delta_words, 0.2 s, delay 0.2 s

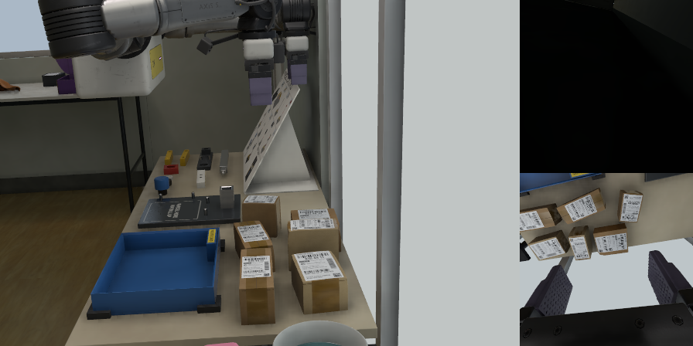R -8 184 1121, 0 100 0, -3 0 100, 94. L 85 213 1536, 0 100 0, 3 0 -100, 94. Base. Camera 496, -1 29 96, 100 5 0

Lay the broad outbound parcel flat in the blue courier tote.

B500488500
